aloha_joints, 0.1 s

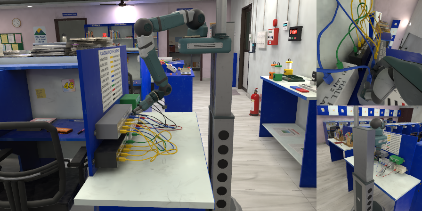R joints -35 92 115 -92 -63, 412 220 152, 81 -9 -58, 16 98 8, 11, tips 17 29 106, 17 66 108, 7 44 70. Torso joints 976. Base. Camera 167 1582 546, 7 -97 -24, -100 -7 -3
[-0.613, 1.599, 2.001, -1.598, -1.099, 0.12, 0.017, 0.029, 0.106, 0.017, 0.066, 0.108, 0.007, 0.044, 0.070, 0.976, 0.000, 0.000, 0.000]

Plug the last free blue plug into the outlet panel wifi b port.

[-0.613, 1.587, 2.032, -1.614, -1.088, 0.11, 0.017, 0.029, 0.106, 0.017, 0.066, 0.108, 0.007, 0.043, 0.074, 0.976, 0.000, 0.000, -0.001]
